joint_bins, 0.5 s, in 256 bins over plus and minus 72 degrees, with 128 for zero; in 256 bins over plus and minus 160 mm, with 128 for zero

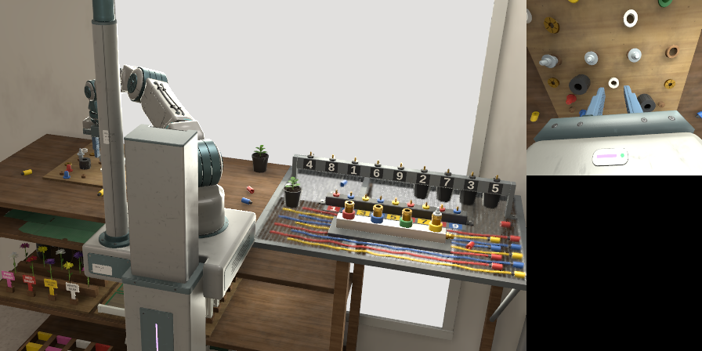R joints -39 71 21 44 -22 69 53, 551 506 70, 1 -1 -100, 2 -100 1, 34. Torso joints 596. Base. Camera -1424 -541 962, 89 22 -40, 25 -97 3

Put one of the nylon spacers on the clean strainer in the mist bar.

127 134 127 128 128 123 128 80 128 128 128 128
